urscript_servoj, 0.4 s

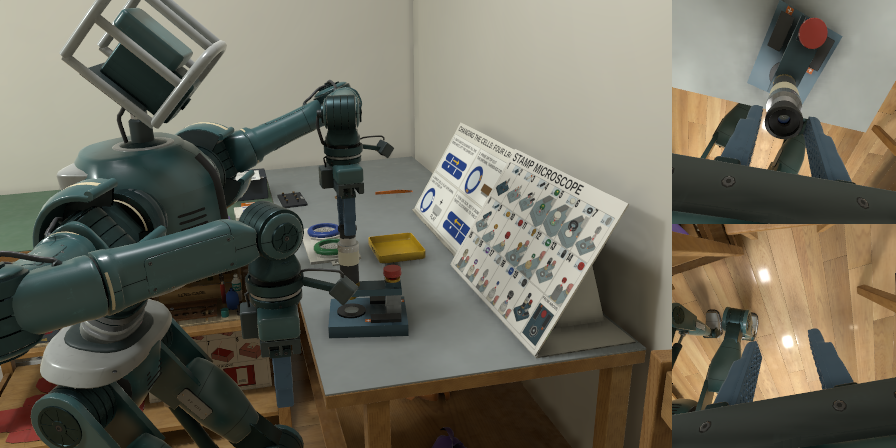R joints 132 76 -123 126 -78 92 29, 342 -321 149, -1 -1 -100, 31 -95 1, 47. L joints 110 40 -88 119 -69 95 -77, 350 121 207, 0 1 -100, 37 -93 -1, 42. Torso joints 298. Base. Camera 566 -1007 616, -19 92 -33, 98 19 -5
servoj([2.3050, 1.3288, -2.1430, 2.1968, -1.3554, 1.6028, 0.5089]) # right
rq_move(145) # right
servoj([1.9285, 0.6918, -1.5412, 2.0853, -1.2011, 1.6626, -1.3474]) # left
rq_move(157) # left
set_torso([0.298])
set_base([0.000, 0.000, 0.0000])

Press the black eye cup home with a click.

servoj([1.9429, 0.6880, -1.5268, 2.0718, -1.1806, 1.6806, -1.3507]) # left
rq_move(160) # left
